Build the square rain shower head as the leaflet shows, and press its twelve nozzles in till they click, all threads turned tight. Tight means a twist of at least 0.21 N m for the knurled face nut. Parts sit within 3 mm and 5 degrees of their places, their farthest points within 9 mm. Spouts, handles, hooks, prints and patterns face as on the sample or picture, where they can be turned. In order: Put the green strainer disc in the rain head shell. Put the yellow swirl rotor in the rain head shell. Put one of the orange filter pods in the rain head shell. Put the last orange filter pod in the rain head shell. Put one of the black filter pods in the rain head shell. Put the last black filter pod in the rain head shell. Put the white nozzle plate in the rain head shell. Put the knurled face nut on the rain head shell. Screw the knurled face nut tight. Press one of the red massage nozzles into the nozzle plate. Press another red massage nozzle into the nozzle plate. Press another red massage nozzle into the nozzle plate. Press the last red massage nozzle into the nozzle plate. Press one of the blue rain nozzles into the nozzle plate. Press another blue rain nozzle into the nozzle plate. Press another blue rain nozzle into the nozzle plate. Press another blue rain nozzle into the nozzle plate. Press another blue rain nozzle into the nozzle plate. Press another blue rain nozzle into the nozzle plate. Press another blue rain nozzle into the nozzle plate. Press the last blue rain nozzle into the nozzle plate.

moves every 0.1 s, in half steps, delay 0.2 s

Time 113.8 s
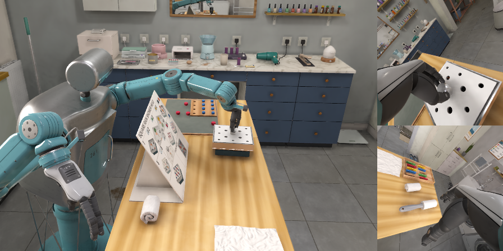C526 R440631393500600500570500428096t515488623i521606624m504606625e370632416 L551664576500600501457500410024t515474624i521435625m504433626e485620600

L497500499497604499500
L497500499500610500500t501481495i500511497m501507498
L497500499500614500500t500479494i500513496m501507497e478510607
L498500501498614501500t501477493i499514495m501508497
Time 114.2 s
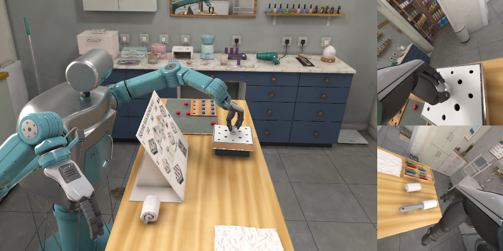C526 R440631393500600500570500428096t515488623i521606624m504606625e370632416 L551664575500600500414500449024t516473624i521435625m503434625e483618617

L498500501498610501500i499514495
L498500501498606501500
L499500503498602501500e493532529
L499500503497600499500
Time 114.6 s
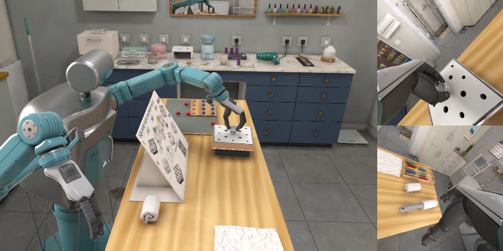C526 R440631393500600500570500428096t515488623i521606624m504606625e370632416 L550664575500600501404499528023t516473624i521435625m504434625e479622636

L499498503499598498500
L502498503501596497500e526540453
L502500503502590499500t500482495i499511497m501507498
L501500502500560500500t499493498i500504499m500502499
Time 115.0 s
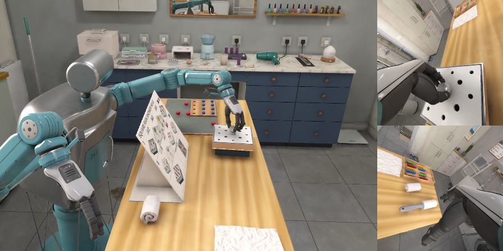C526 R440631393500600500570500428096t515488623i521606624m504606625e370632416 L550664576500600500446500584023t516473624i521435625m504434625e480629638

L500500500500522500500t499500500i500499500m500499500
L500500500503470501500t499501500m500498500
L502500499503426501500t499501500i500498500m500498500
L502500499501406502500t499502500i500498500m500497500
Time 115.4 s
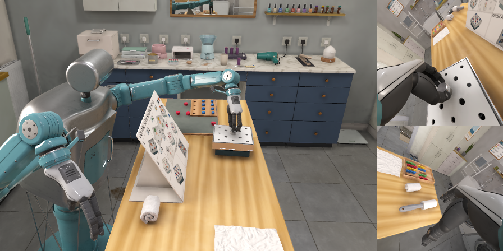C526 R440631393500600500570500428096t515488623i521606624m504606625e370632416 L550664576500600499475501597026t517474624i522434625m504433625e484633628

L502500499500400500500t500504500i500496500m500495500
L501500497500396500500i499495500
L501500497497394499500i499497500
L503500498497390499500e510470465
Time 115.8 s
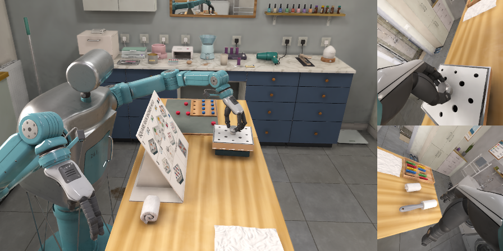C526 R440631393500600500570500428096t515488623i521606624m504606625e370632416 L550665576500600501420499560033t516477625i522430625m504429625e480631638

L504500500500388500500
L503498501500386500500t500494500i500505500m500505500
L501500502500386500500e522480405
L502500503500386500500t500494500i500505500m500505500
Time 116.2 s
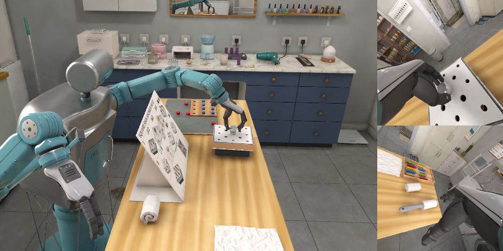C526 R440631393500600500570500428096t515488623i521606624m504606625e370632416 L551664576500600500401500484036t516479625i521428625m504427625e482625632

L501500502500388500500t500499500i500505500m500505500
L500502500501402502500i500505500m500505500
L498502501501444502500t500499499i500506500m500505500
L498502501501494502500t501495499i500502499m500501499
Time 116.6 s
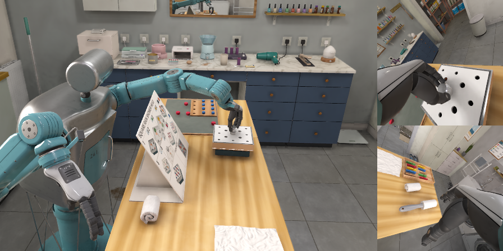C526 R440631393500600500570500428096t515488623i521606624m504606625e370632416 L551664576500600499443500418027t515477625i521434626m504434625e486623611

L499500498500548500500t501486497i500507498m500503498e498486557
L499500498500586500500t502477494i499512496m501505497
L497502499500606500500t501474492i499515495m501508497
L498500501500612500500
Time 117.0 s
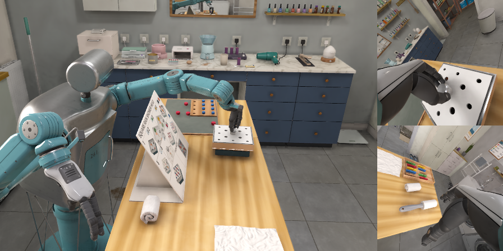C526 R440631393500600500570500428096t515488623i521606624m504606625e370632416 L551664576500600500437500422025t516475625i521436625m504435625e486623607

L498500501499614503500i499515495e477514601
L499500503499614503500
L499500503500612500500
L499500503499610498500
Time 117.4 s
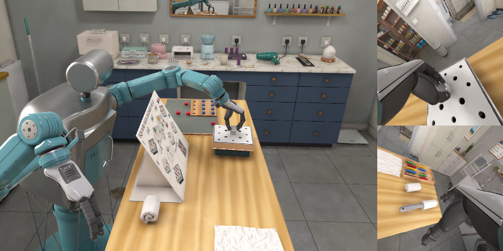C526 R440631393500600500570500428096t515488623i521606624m504606625e370632416 L551664575499600501400499492023t517474624i521436625m504435625e482624629

L500500504497608499500
L500500504498606501500e506522494
L502500503500602500500
L504500502499598498500t498477493
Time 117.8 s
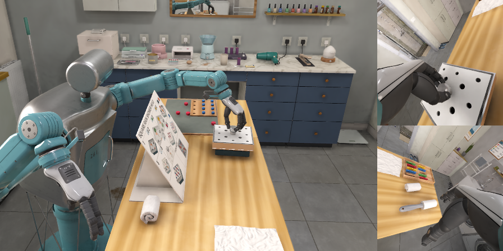C526 R440631393500600500570500428096t515488623i521606624m504606625e370632416 L550665575500600501424499565023t517474624i521436625m504435625e480630639

L504500502497582499500t498485496i499509497m500505498
L504500502497546499500t499497500i500502500m500501500
L504500502500500500500t500501500i500499500m500499500
L505500501500452500500t499501500i500498500m500498500
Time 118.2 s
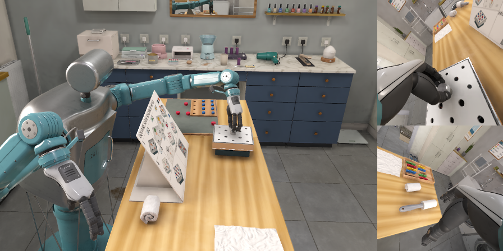C526 R440631393500600500570500428096t515488623i521606624m504606625e370632416 L550665576500600500476500597023t517474625i521436625m504435625e484633629

L505500501500416500500t499501500i500498500m500497500e474488568
L501500502500404500500t499501500i500498500m500497500
L500500500499402498500t499504499i500494499m500494500
L502502499497400499500t499503499i499494499
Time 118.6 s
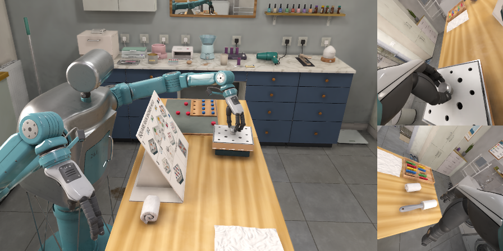C526 R440631393500600500570500428096t515488623i521606624m504606625e370632416 L551665576500600501441499581029t517477625i522433626m504433625e482632634

L502500499497398499500t499502500e501468486
L500498500498394501500t499500500i500499500
L500498500500390500500
L503500501500386500500t499494500i500504500m500505500
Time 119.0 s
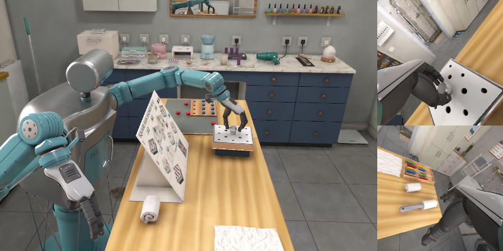C526 R440631393500600500570500428096t515488623i521606624m504606625e370632416 L551665576500600501402500521037t516480624i521427625m504428625e480627638

L503500501500384500500t499495500e520480401
L500500500500386500500t500495500i500504500m500505500
L500498500500390500500t500501500i500504500m500505500
L497502499501410502500m500505500
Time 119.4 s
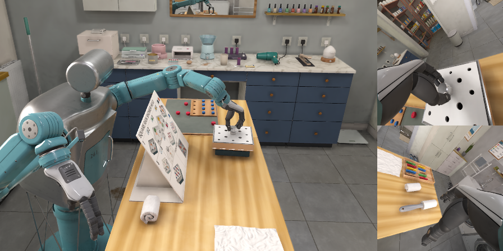C526 R440631393500600500570500428096t515488623i521606624m504606625e370632416 L551665576500600500418500442031t515477625i521430625m504432625e484622622

L497504499501452502500i500504500m500505500
L497502499i500504501m501500500
Lm500499500
L499502498500500500500t501494499i500501499m500502499
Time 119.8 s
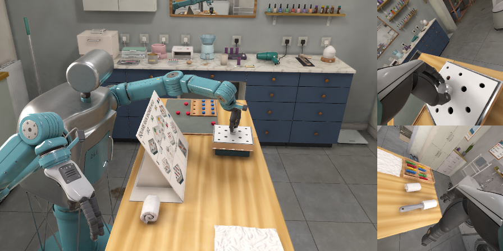C526 R440631393500600500570500428096t515488623i521606624m504606625e370632416 L551664576500600500457500410028t515478625i521434625m504436626e486623602

L499502498t501486497i500506497m500506498
Lt501484497i500508497m500507498
L500500500500506500500t501484496i499510497m500507498
L502500499500540500500
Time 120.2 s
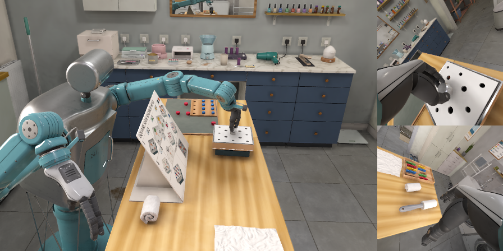C526 R440631393500600500570500428096t515488623i521606624m504606625e370632416 L551665576500600500457500410025t515475624i521435625m504436625e486623602

L502500499500580500500t501486496e493486596
L500500500498604501500
L500500500498610501500t501483495i500511497m501507497
L500500500500614500500t501481495i500512496m501507497e478512602
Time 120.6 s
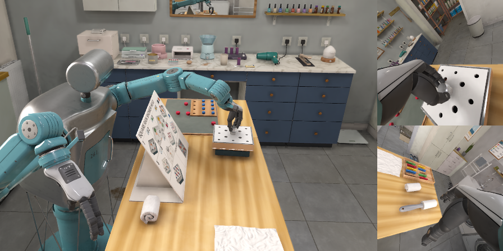C526 R440631393500600500570500428096t515488623i521606624m504606625e370632416 L551665576500600500426500433024t515475624i521435625m504437625e485622612

L500500500500614500500t500478494i500514496m501508497
L499500498498610501500
L500500500498606501500
L500500500498602501500
